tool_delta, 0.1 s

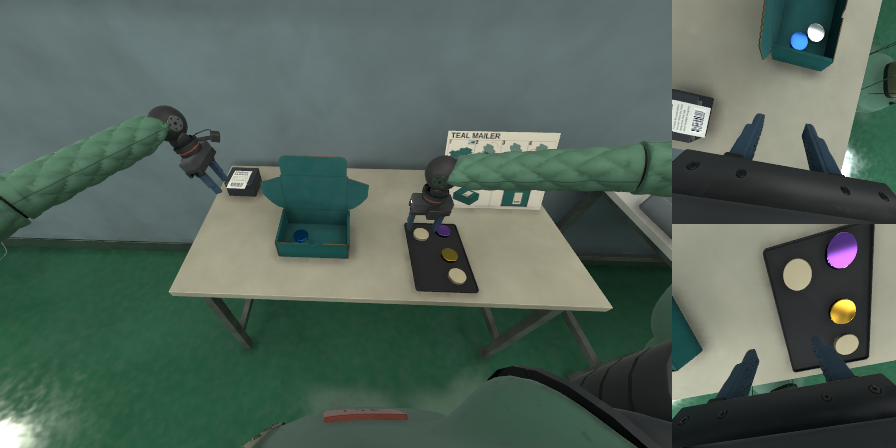R 272 621 539, -1 100 0, 100 1 -4, 70. L -364 530 639, 34 94 -1, -4 0 -100, 51. Base. Head -12 48. Camera 1554, 0 75 66, 100 0 0

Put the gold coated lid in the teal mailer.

R497565501499500500500 L500500500 B500500500
